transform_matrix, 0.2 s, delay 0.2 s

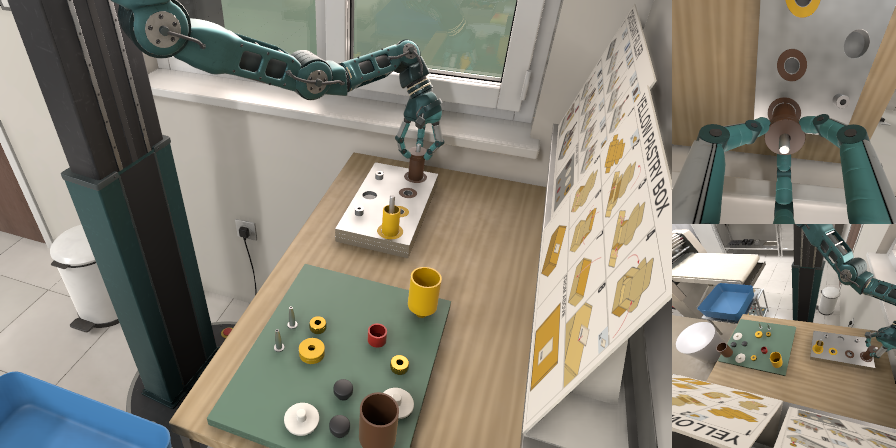R 459 444 123, 1 -4 -100, -96 28 -2, 41, tips 0 -27 152, 25 14 152, -26 15 152. Base. Camera 793 -720 810, -35 71 -61, 90 44 -1
matrix: -0.278 -0.961 0.007 0.459 -0.960 0.277 -0.042 0.444 0.039 -0.018 -0.999 0.123; gripper: 0.041; thumb: 0.000 -0.027 0.152; index: 0.025 0.014 0.152; middle: -0.026 0.015 0.152
base: 0.000 0.000 0.000

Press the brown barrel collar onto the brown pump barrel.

matrix: -0.278 -0.961 0.006 0.459 -0.960 0.277 -0.043 0.444 0.040 -0.018 -0.999 0.116; gripper: 0.026; thumb: 0.000 -0.011 0.145; index: 0.003 0.003 0.142; middle: -0.005 0.006 0.143
